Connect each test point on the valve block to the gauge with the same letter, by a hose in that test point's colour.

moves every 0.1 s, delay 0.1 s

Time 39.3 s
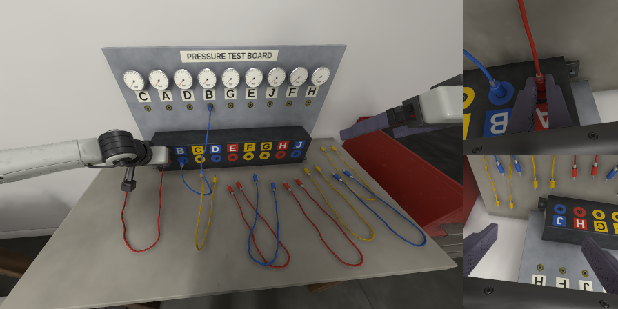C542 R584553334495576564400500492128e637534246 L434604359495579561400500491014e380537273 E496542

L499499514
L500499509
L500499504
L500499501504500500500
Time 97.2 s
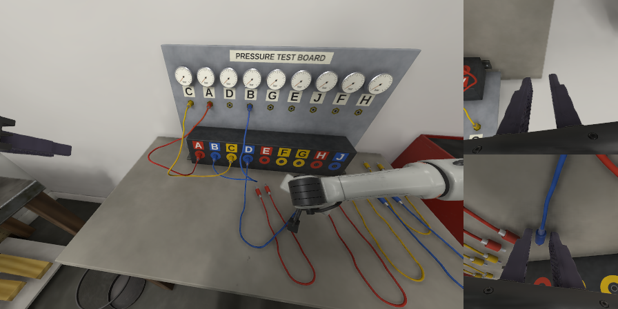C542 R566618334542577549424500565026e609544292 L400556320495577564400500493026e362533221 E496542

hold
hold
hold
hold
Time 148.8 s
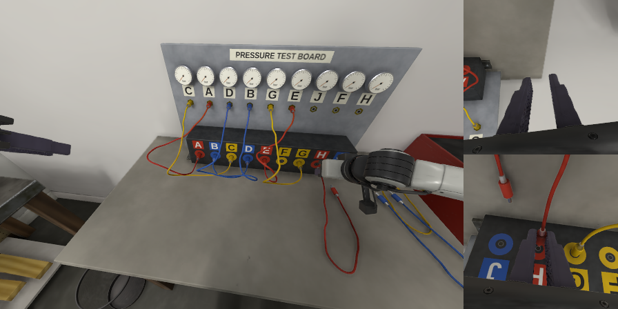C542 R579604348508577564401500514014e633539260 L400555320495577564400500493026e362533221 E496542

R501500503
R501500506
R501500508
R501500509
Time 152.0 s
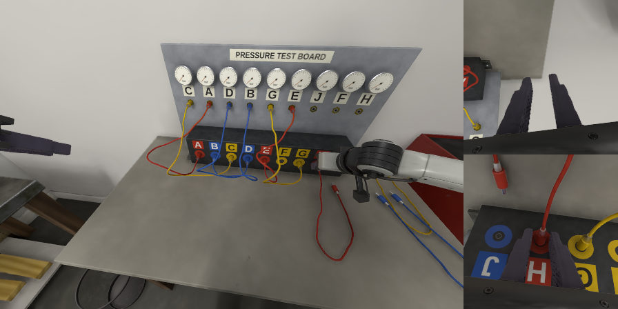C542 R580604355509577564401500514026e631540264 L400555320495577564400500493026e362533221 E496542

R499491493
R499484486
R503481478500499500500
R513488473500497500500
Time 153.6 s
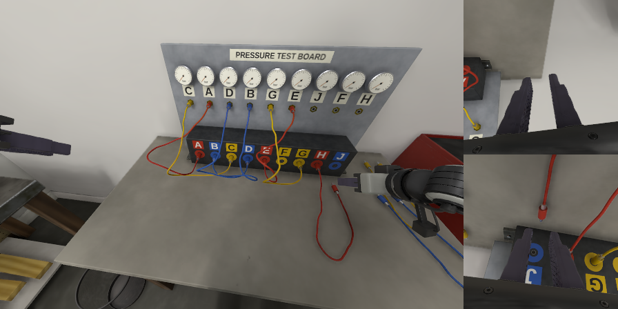C542 R594603336504577564400500506026e638536235 L400555320495577564400500493026e362533221 E496542

R500525503
R500525505
R501520507
R501515507
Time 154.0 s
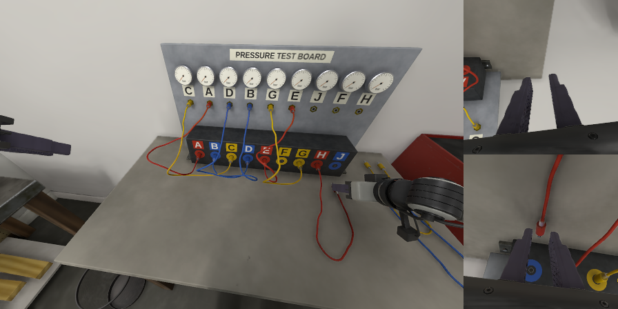C542 R594613337504577564400500506026e638537239 L400555320495577564400500493026e362533221 E496542

R500512506
R500508504
R500505502
hold
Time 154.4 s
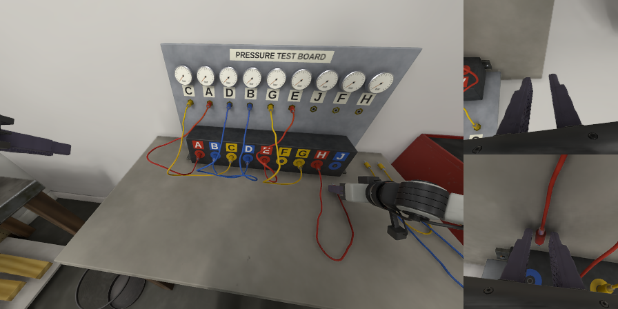C542 R595617339504577564400500506026e637538243 L400555320495577564400500493026e362533221 E496542

R500501500
hold
R500501500500500500474
hold
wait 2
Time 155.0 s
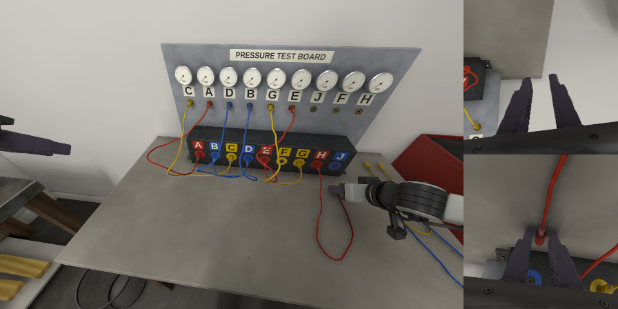C542 R595617340504576564400500506015e637538243 L400555320495577564400500493026e362533221 E496542

hold
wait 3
R501495499
R501487497
R500473494
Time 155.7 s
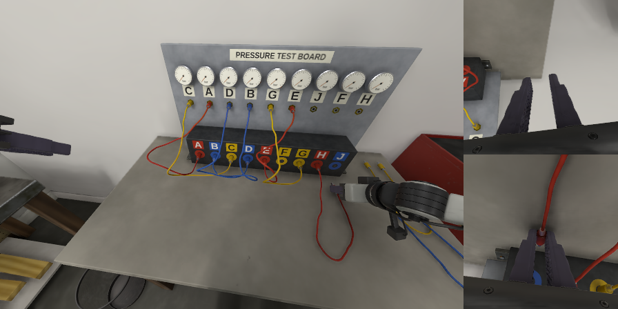C542 R595617339504577564400500506014e637538242 L400555320495577564400500493026e362533221 E496542

R500462492500501500500
R501454493500502500500
R503451496
R506450503500501500500
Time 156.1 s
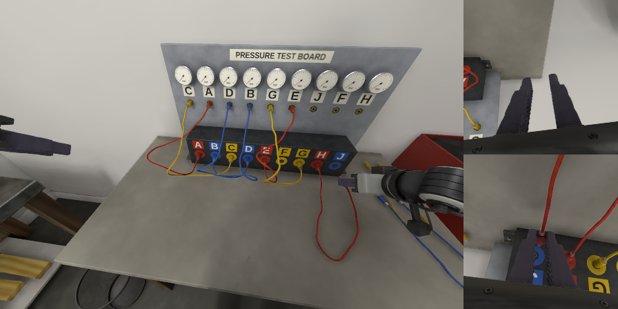C542 R595601336505577564400500508014e638535236 L400555320495577564400500493026e362533221 E496542

R510451510500502500500
R514453517500503500500
R516455521
R517458525500502499500
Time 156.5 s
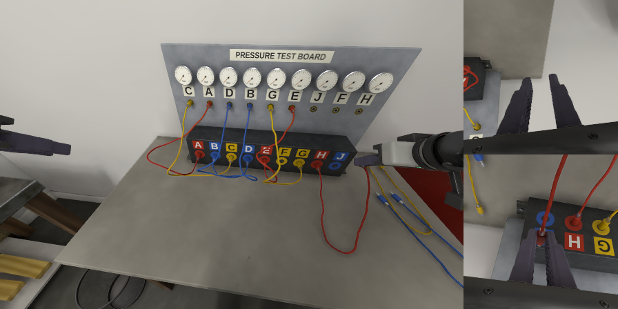C542 R599580340506577564401500510014e638535236 L400555320495577564400500493026e362533221 E496542

R517461528501503499500
R515469532
R512479536e494493531 Le500500499
R509489538500501500500
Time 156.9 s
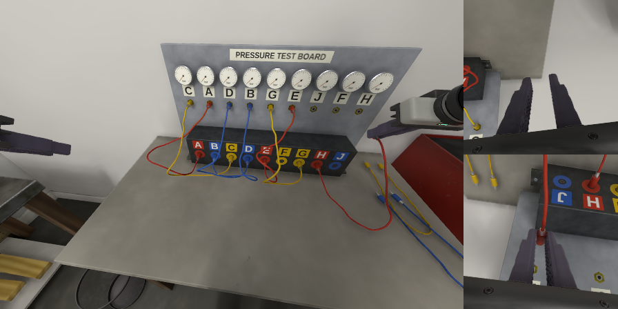C542 R606563352508577564401500513014e636534248 L400555320495577564400500493026e362533221 E496542

R508495537
R505502528
R503502518
R502501508
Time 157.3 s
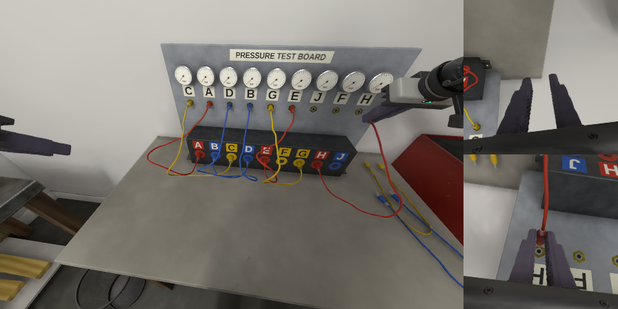C542 R609560367509577563401500514014e633532259 L400555320495577564400500493026e362533221 E496542

hold
R500500500
hold
hold
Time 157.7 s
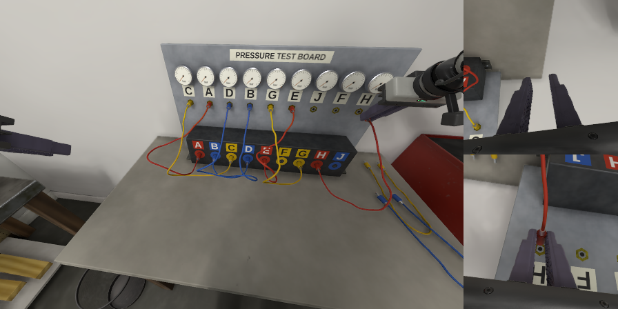C542 R609561369509577564401500514014e632532261 L400555320495577564400500493026e362533221 E496542

R499500503
R499500507
R500500509
R500499509
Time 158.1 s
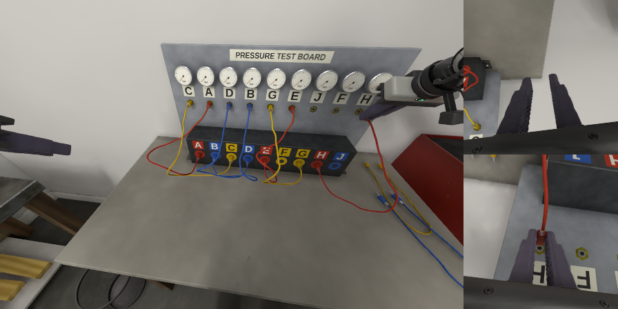C542 R609561371509577563401500514014e632532262 L400555320495577564400500493026e362533221 E496542

R501499508
R501500509
R501500510
R502499512
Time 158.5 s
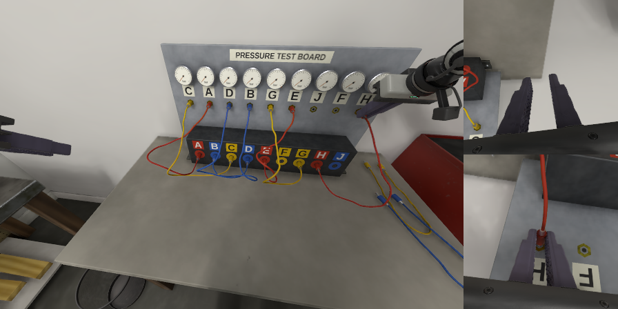C542 R609561374509577563401500514014e630531266 L400555320495577564400500493026e362533221 E496542

R503499514
R503498516
R504498518
R504498519504501499500
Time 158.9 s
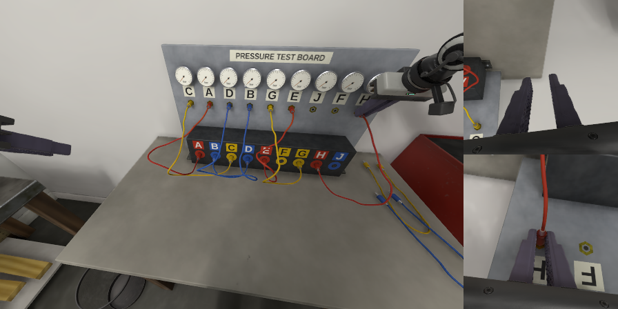C542 R610561377508579561401500513014e629531270 L400555320495576564400500493026e363533222 E496542

hold
hold
hold
R503499512
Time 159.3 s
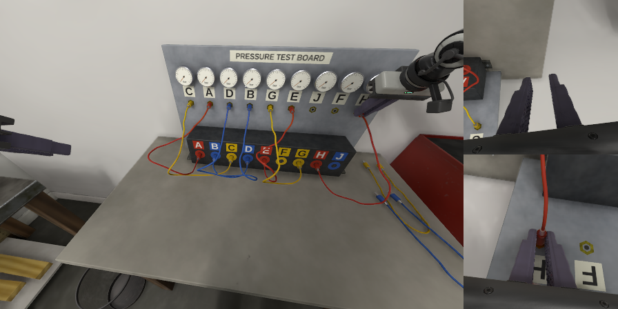C542 R610561378508579560401500514014e628531271 L400555320495576564400500493026e363533222 E496542

R502499507
R501499502
R500499499
hold
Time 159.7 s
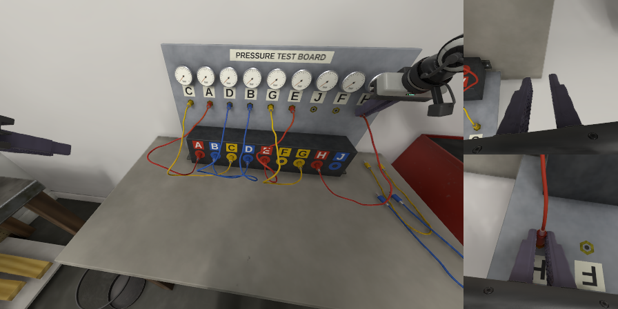C542 R610561377509577563401500514014e629531268 L400555320495577564400500493026e362533221 E496542

R501499499
hold
hold
R501499498500500500512
hold
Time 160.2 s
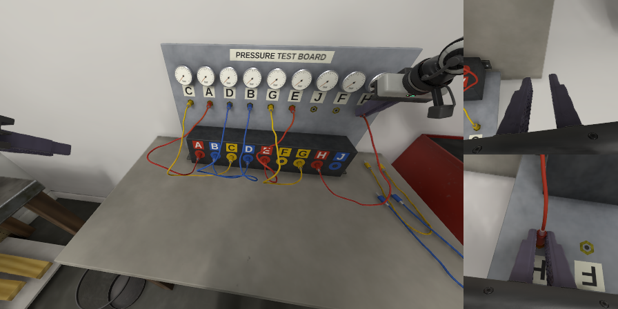C542 R610561377509577564401500514014e630531267 L400555320495577564400500493026e362533221 E496542

R500499499
hold
R499498497
R499494492
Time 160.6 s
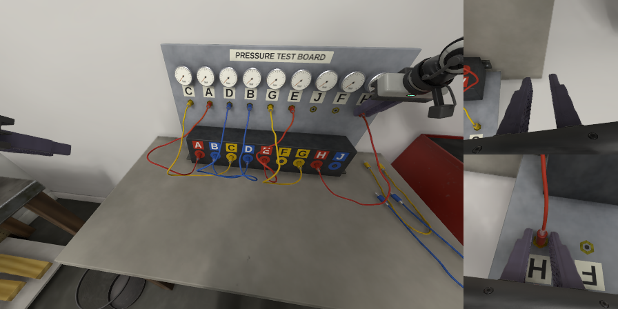C542 R610560377509577564401500514026e630531267 L400555320495577564400500493026e362533221 E496542

R499488482
R499482470
R503486459
R510498453
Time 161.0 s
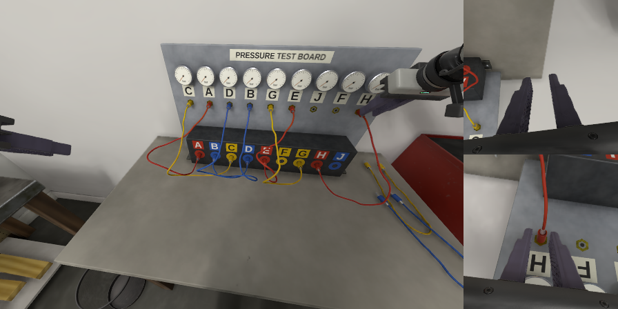C542 R609555369509576564401500514026e632531262 L400555320495577564400500493026e362533221 E496542

R517511452500499500500
R521519453
R522525457499498500500
R522531461e501510447 Le499500500
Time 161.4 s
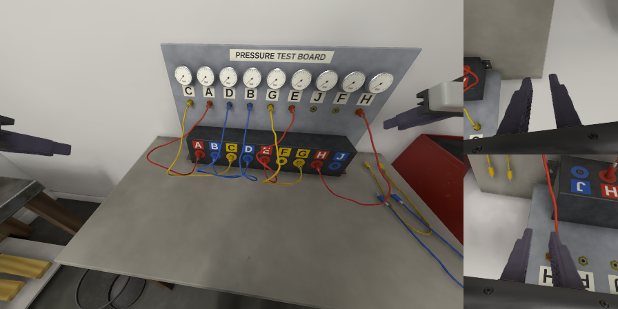C542 R616558348509576565401500513026e637534240 L400555320495577564400500493026e362533221 E496542

R522537468499498501500e497509451
R521542474499498501500e494508458
R520546479499498500500
R519547483499498500500
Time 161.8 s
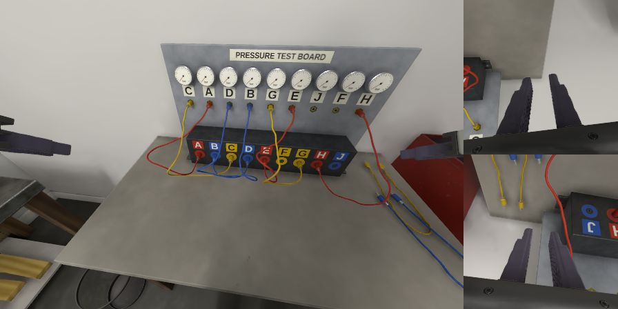C542 R626574334507576564401500510026e637538219 L400555320495577564400500493026e362533221 E496542

R519547484497500500500
R519545485495502501500e498499493
R515537488494502501500e499502498
R510524492495502500500
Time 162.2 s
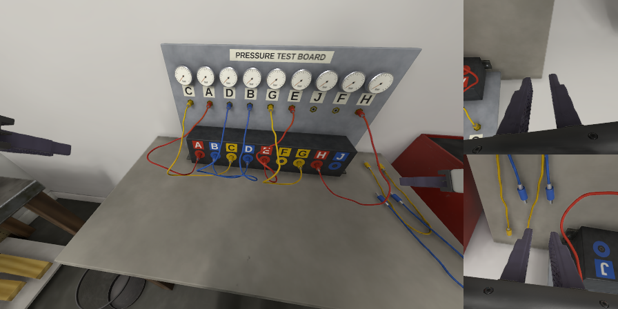C542 R634594327506579561400500510026e635537211 L400555320495577564400500493026e362533221 E496542

R505512495
R502506497498501500500
hold
hold
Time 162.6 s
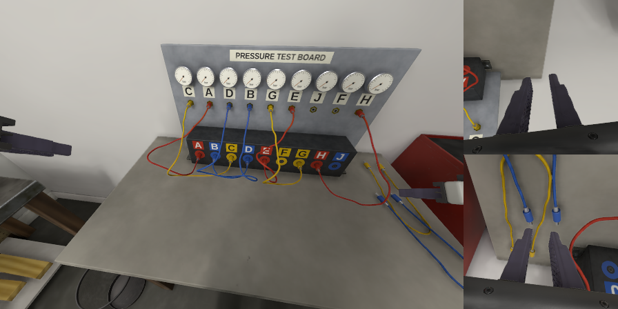C542 R637602324507582557401500512026e635538211 L400556320495577564400500493026e362533221 E496542

hold
R497506500500499500500
R493514500501498500500
R488523504502496500500
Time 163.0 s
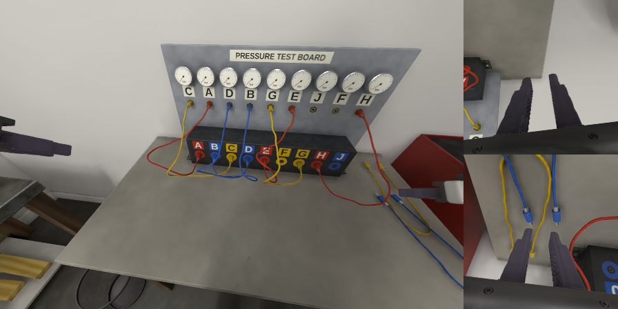C542 R636603324507582557401500512026e635538211 L400556320495577564400500493026e362533221 E496542

R486528509504496500500
R489526512505497500500
R494518511506498499500
R498511507
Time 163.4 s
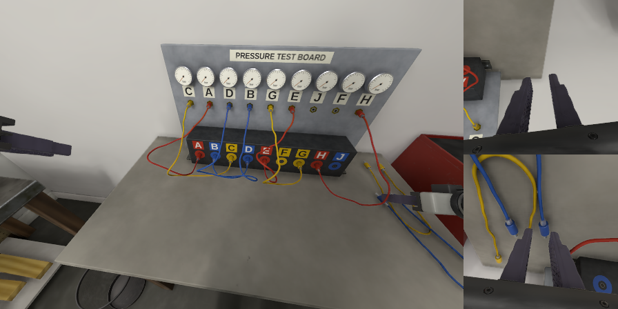C542 R631613328504579561400500506026e636538215 L400556320495577564400500493026e362533221 E496542

R500506502
R500503500
R500501500
hold
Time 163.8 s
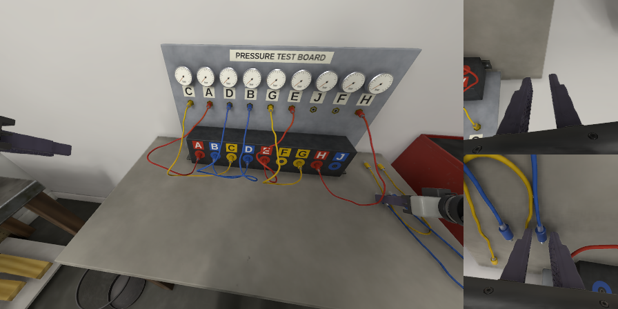C542 R631617329504577564400500506026e636538217 L400556320495577564400500493026e362533221 E496542

R500500500500499500474
hold
hold
hold
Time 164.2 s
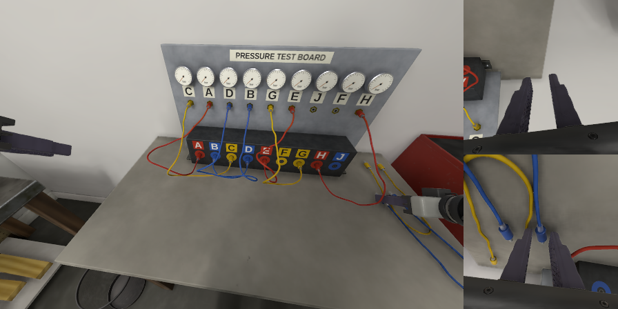C542 R631617329503577564400501505026e636538217 L400556320495577564400500493026e362533221 E496542

hold
hold
hold
hold
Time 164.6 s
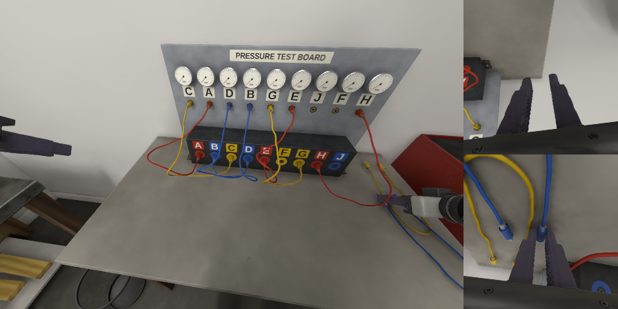C542 R631617329503577564400501505014e636538217 L400556320495577564400500493026e362533221 E496542

R499497497499501501500e499503496
R497492492496501501500
R494482483492501500500
R490474476489501500500
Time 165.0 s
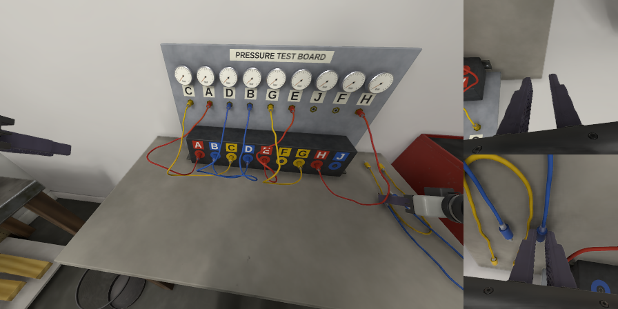C542 R630615328503578562400500506014e636538215 L400555320495577564400500493026e362533221 E496542

R483470477489501501500
R475469483491502501500
R467476501499503500500e502502507
R462484520508504499500e504504516
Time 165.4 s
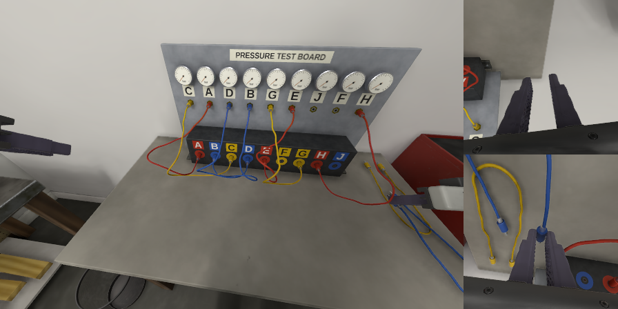C542 R623602319504587550400500508014e635536212 L400555320495577564400500493026e362533221 E496542

R462491530512504499500e505502525
R464496533512503499500e505500533
R470503534508501500500
R477508533504500500500
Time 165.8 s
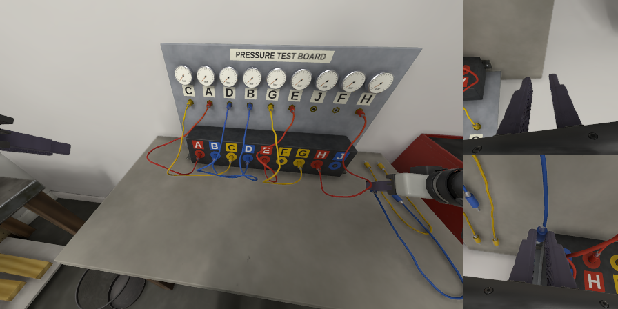C542 R607598329509579561401501514014e637537223 L400555320495577564400500493026e362533221 E496542

R481511532
R483510529
R488508522
R493505514
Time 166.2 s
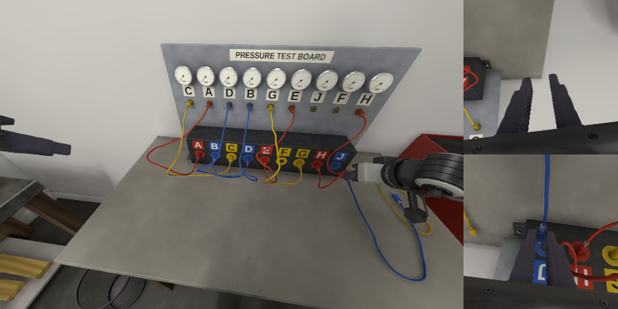C542 R598602343509577564401500514014e637537242 L400555320495577564400500493026e362533221 E496542

R497502506
hold
R500500500
hold
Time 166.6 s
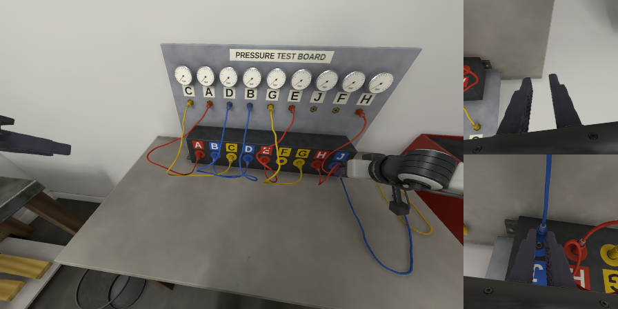C542 R596603347509576564401500514014e636537247 L400555320495577564400500493026e362533221 E496542

R500500501
R501500504
R501500507500501501500
R501500509
R501500510500500500500
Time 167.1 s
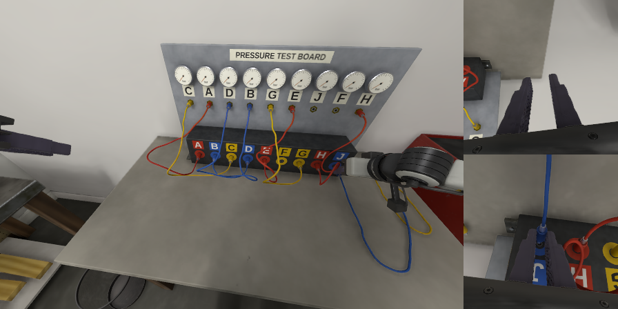C542 R596603349509577564401499515014e636537248 L400555320495577564400500493026e362533221 E496542

R501500509
R501499507
R501499506
hold
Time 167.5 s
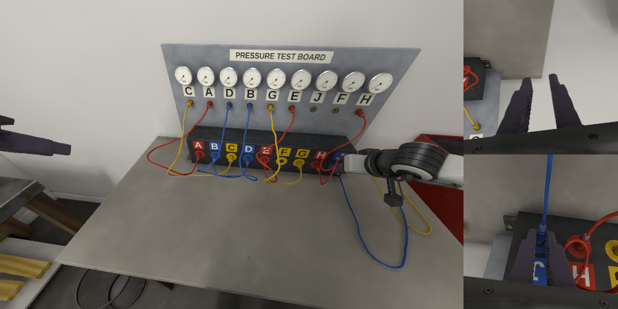C542 R596604352509577563401500514014e636537251 L400555320495577564400500493026e362533222 E496542

hold
R502499509
R502499513
R503499515
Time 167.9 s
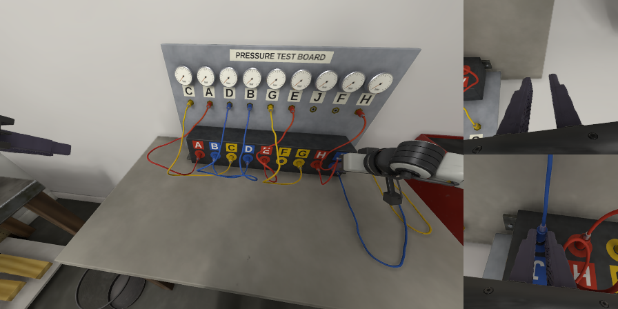C542 R597604353509578562401500514014e635537252 L400555320495577564400500493026e362533222 E496542

R503498518
R504497520
R504497522
R505497523
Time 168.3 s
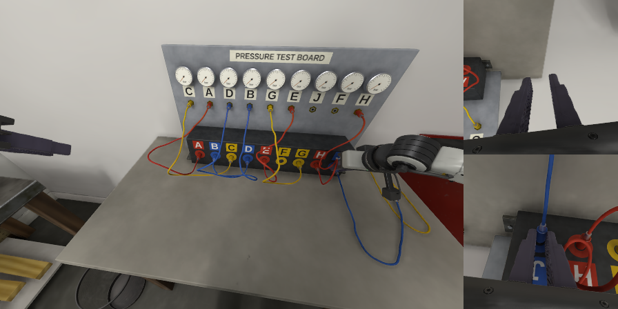C542 R597604354508580559401500514015e635537255 L400555320495576564400500493026e363533222 E496542

hold
hold
hold
R503497513
R502497508
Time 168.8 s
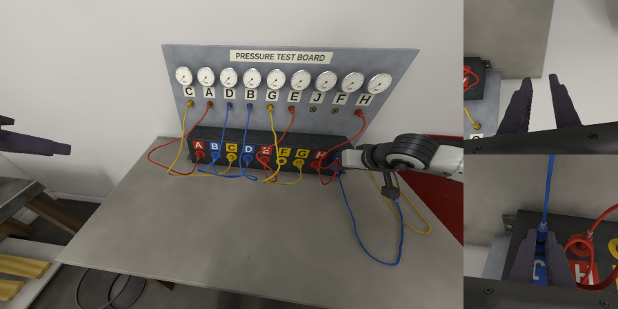C542 R597604355508580559401500514014e635537256 L400555320495576564400500493026e363533222 E496542

R501497504
R500498501
R500498501
R501498500
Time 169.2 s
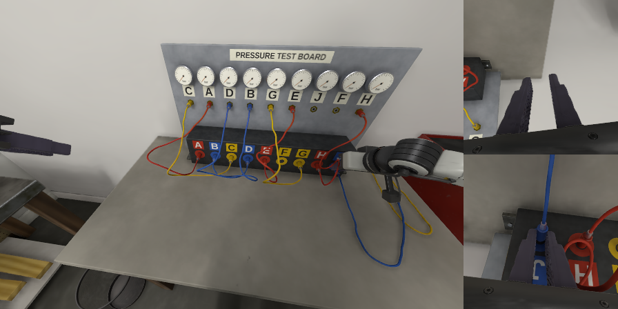C542 R597604354509578562401500514014e635537253 L400555320495577564400500493026e362533221 E496542

hold
hold
R500499497
R499499493
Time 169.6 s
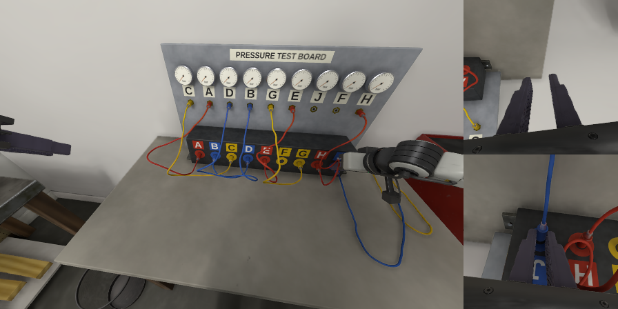C542 R597604354509577563401499514014e635537252 L400555320495577564400500493026e362533221 E496542

R498500489
R498500487
R498500489
hold
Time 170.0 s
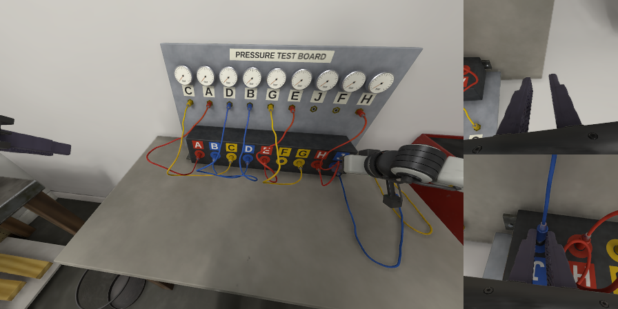C542 R596604351509576564401500514014e636537250 L400555320495577564400500493026e362533221 E496542

R500501500
hold
R500500498
R499500494
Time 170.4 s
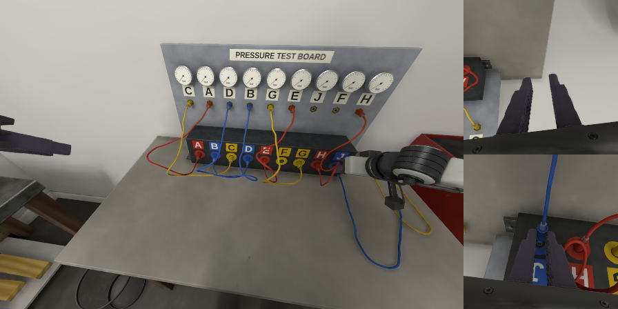C542 R596604350509577564401500514014e636537250 L400555320495577564400500493026e362533221 E496542

R499499489
R499497483
R500495478
R502491470
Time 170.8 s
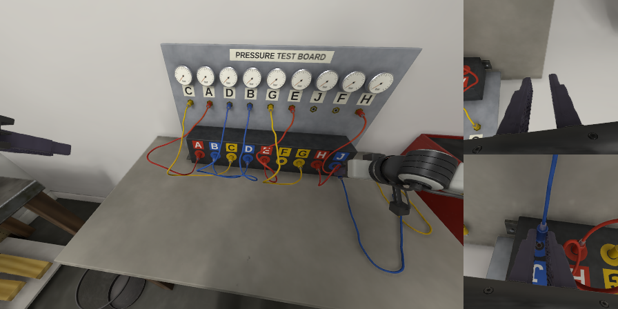C542 R596603346509576564401500514014e637537246 L400555320495577564400500493026e362533221 E496542

R505491466499500500500
R506502475
R507516489e500503488 Le499500500
R505525501
